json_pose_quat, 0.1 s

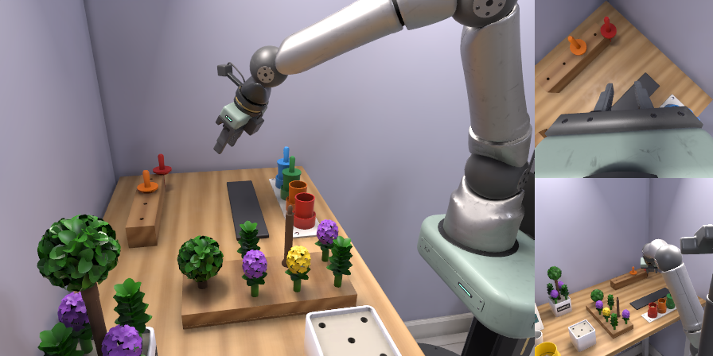R 591 -197 158, 37 -41 -83, -67 -74 6, 37. Base. Camera 648 626 462, -17 -89 -43, -98 18 1
{"arm": {"position": [0.591, -0.197, 0.158], "rotation": [0.131, 0.897, -0.333, 0.257], "gripper": 0.037}, "base": [0.000, 0.000, 0.000]}

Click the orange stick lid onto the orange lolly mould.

{"arm": {"position": [0.644, -0.198, 0.150], "rotation": [0.100, 0.925, -0.272, 0.244]}}
